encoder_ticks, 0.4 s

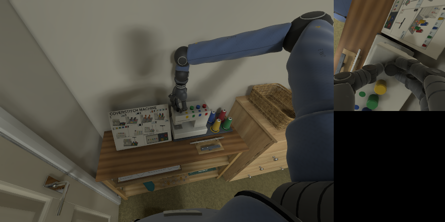R joints 105 42 -115 110 -72 5 136, 718 -234 274, 0 0 -100, 93 37 0, 23, tips 0 -23 176, 15 22 178, -15 23 178. Torso joints 818. Base. Camera 137 -24 876, 68 -15 -71, -22 -98 0
3237,2521,745,3303,1224,2103,3593,23,0,-23,176,15,22,178,-15,23,178,818,0,0,2048

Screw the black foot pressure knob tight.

3266,2513,702,3304,1257,2116,3078,25,0,-24,176,15,24,178,-15,23,178,819,0,0,2048
